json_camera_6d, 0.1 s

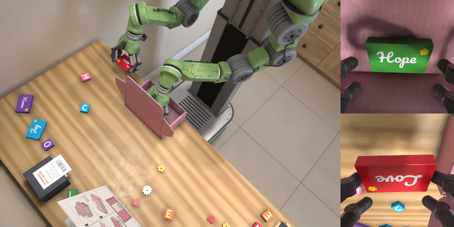R -202 -213 1215, -34 61 71, 71 66 -23, 82, tips 19 -50 146, 18 48 147, -18 42 147, -18 -42 146. L -89 -2 1222, -38 63 67, 71 66 -22, 101, tips 18 58 147, 18 -58 147, -18 -58 147, -18 58 147. Base. Camera 1140, 13 -44 -89
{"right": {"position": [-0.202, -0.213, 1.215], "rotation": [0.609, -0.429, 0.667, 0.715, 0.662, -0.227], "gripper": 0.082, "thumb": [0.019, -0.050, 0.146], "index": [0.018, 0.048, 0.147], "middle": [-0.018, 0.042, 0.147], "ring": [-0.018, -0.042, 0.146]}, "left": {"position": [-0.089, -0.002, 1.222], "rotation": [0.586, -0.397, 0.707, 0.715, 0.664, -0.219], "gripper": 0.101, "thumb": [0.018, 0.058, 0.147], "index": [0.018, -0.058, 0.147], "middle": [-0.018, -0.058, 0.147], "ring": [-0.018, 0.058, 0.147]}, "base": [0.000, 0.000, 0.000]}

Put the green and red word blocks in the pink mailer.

{"right": {"position": [-0.199, -0.213, 1.215], "rotation": [0.609, -0.429, 0.667, 0.714, 0.662, -0.226], "gripper": 0.067, "thumb": [0.019, -0.047, 0.146], "index": [0.018, 0.044, 0.147], "middle": [-0.018, 0.041, 0.147], "ring": [-0.018, -0.042, 0.146]}, "left": {"position": [-0.066, -0.033, 1.188], "rotation": [0.591, -0.400, 0.701, 0.716, 0.661, -0.227], "gripper": 0.104, "thumb": [0.018, 0.058, 0.147], "index": [0.018, -0.059, 0.147], "middle": [-0.018, -0.059, 0.147], "ring": [-0.018, 0.059, 0.146]}, "base": [0.000, 0.000, 0.000]}
